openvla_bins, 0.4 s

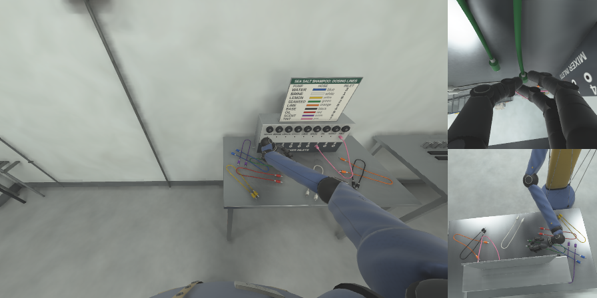R 498 81 1127, 79 47 40, 23 -82 52, 0, tips 0 -11 175, 15 19 178, -15 1 174. Base. Camera 1749, 0 -73 -68

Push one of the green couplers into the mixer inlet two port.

129 128 127 128 128 128 0 128 128 128 128 128 128 128 128 128 128 128 128
